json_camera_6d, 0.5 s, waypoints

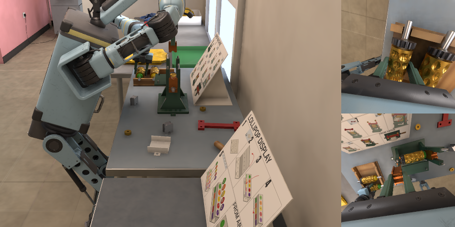R 11 -346 1731, 1 90 44, -1 44 -90, 25. L -173 -236 2064, -16 88 45, 99 14 8, 50. Base. Camera 762, 0 -89 -45
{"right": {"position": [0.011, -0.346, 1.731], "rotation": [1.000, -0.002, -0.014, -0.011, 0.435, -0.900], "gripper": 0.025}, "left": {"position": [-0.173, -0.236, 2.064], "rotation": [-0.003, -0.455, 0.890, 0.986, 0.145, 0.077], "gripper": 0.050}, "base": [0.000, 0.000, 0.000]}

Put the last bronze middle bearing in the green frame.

{"right": {"position": [0.012, -0.292, 1.753], "rotation": [1.000, -0.005, 0.012, 0.013, 0.469, -0.883], "gripper": 0.016}, "left": {"position": [-0.174, -0.234, 2.065], "rotation": [-0.004, -0.452, 0.892, 0.986, 0.148, 0.079], "gripper": 0.041}, "base": [0.000, 0.000, 0.000]}
